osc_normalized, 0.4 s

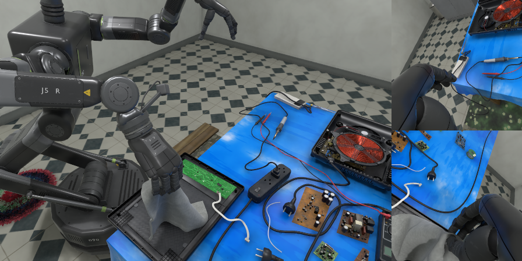R 398 -533 213, -5 6 -100, 71 -70 -8, 2, tips 17 41 122, 21 58 125, 3 58 125, -12 53 122, -28 55 109. L 600 -3 357, -1 0 -100, -100 0 1, 96, tips 15 12 123, 21 -106 124, 4 -106 125, -13 -107 122, -28 -104 102. Camera 428 -914 667, 8 77 -63, 99 -10 0

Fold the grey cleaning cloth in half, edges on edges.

[0.000, 0.019, 0.078, 0.003, 0.015, -0.042, 1.00, 0.000, 0.000, 0.000, 0.000, 0.000, 0.000, 0.000, 0.000, 0.000, 0.000, 0.000, 0.000, 0.000, 0.000, 0.000, -0.052, -0.058, -0.044, -0.085, -0.031, 0.000, -1.00, 0.000, -0.012, 0.006, 0.000, 0.013, 0.006, 0.000, 0.012, 0.000, 0.000, 0.012, 0.000, 0.000, 0.006, 0.006]
